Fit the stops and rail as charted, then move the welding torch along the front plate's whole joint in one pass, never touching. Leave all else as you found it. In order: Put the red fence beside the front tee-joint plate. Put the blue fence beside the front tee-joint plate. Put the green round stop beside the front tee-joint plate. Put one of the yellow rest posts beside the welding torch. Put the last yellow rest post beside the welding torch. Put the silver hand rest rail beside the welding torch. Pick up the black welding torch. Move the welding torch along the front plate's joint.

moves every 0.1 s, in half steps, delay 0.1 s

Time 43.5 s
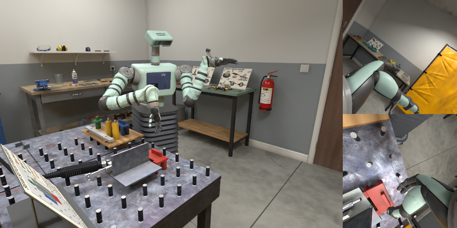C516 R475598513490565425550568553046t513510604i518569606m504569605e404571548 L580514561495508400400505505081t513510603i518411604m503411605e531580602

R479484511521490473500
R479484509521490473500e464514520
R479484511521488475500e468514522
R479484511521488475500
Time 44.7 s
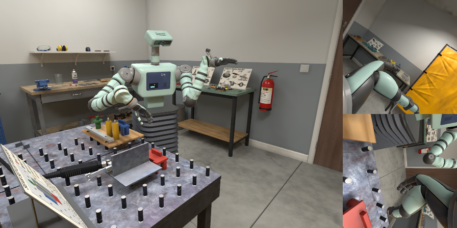C516 R465592519542582461557510582046t513510604i518569606m504569605e384576559 L580514561496508400400505505081t513510603i518411604m503411605e531580602

hold
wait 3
R502498502
hold
hold
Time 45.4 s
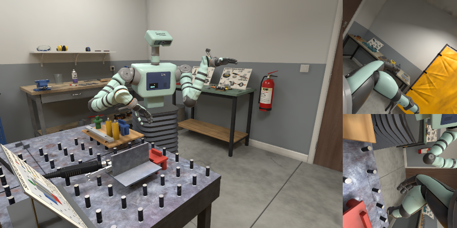C516 R465592519542582461557511582046t513510604i518569606m504569605e384576559 L580514561496508400400505505081t513510603i518411604m503411605e531580602

hold
B497499499
B488499496
B475498490
B463498485
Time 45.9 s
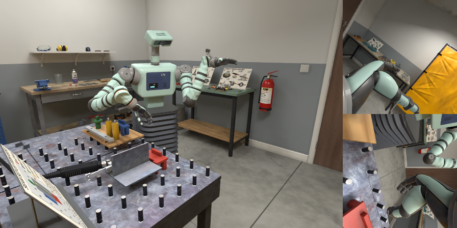C516 R464593520541582461557510581046t513510604i518569606m504569605e382576561 L579514561495509401400504505081t513510603i518411604m503411605e529580604

B453497481
B445497478
B439497475
B438496474
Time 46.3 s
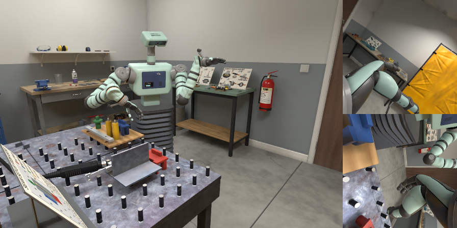C516 R444592542539582458562511578046t513510604i518569606m504569605e363576592 L561513576489508401401505512081t513510603i518411604m503411605e513580623

B439496475
B443497477
R504498500 B450497480
B459497483
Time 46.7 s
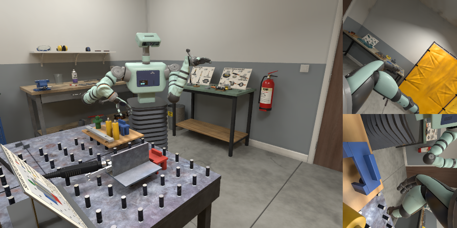C516 R423592567536582455568511573046t513510604i518569606m504569605e348576620 L543513592481508402402505519081t513510603i518411604m503411605e499580641

B470498488
B483499493
hold
hold
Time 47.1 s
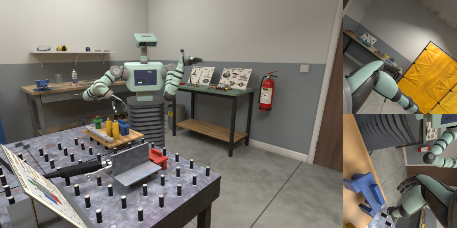C516 R415591578534582454570511570046t513510604i518569606m504569605e343577631 L536513600478508403403505522081t513510603i518411604m503411605e495580648

hold
hold
hold
hold
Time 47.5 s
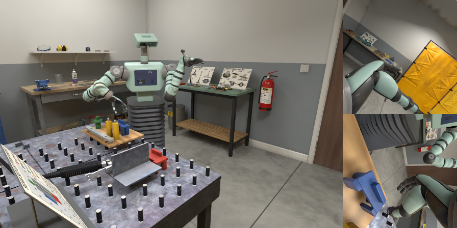C516 R416592577534582454570511571046t513510604i518569606m504569605e343576631 L537514598478508403403505522081t513510603i518411604m503411605e495580648

hold
hold
R504520498t500503501i500498500m500498500
R506540497t500506501i500495500m500495500
